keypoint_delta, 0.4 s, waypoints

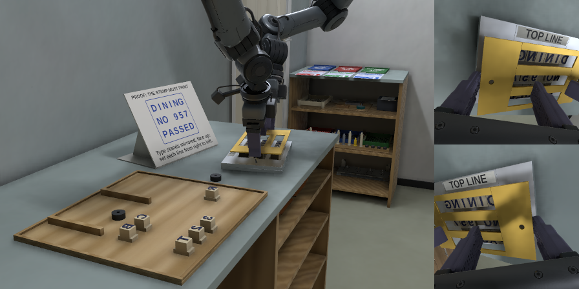R 137 314 1264, -8 94 -34, 23 35 91, 76. L 97 312 1106, 8 94 34, 23 -35 91, 77. Base. Camera 382, 0 28 96, 100 1 0

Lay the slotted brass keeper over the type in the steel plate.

R499515496500497499497498490 L501515504501496500503498510 B500500500
